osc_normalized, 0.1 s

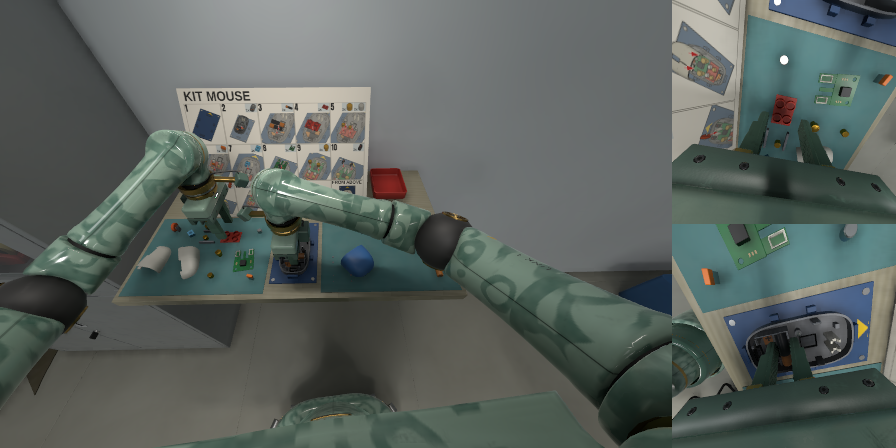R 461 62 17, 0 0 -100, 100 -9 0, 18. L 544 233 48, 0 0 -100, -100 9 0, 42. Base. Head -6 51. Camera 166 -8 487, 63 -7 -77, -11 -99 0

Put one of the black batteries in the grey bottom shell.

[-0.002, 0.001, 0.014, 0.000, 0.000, 0.000, 0.68, 0.000, 0.000, 0.000, 0.000, 0.000, 0.000, 0.24, 0.000, 0.000, 0.000, 0.000, 0.000]
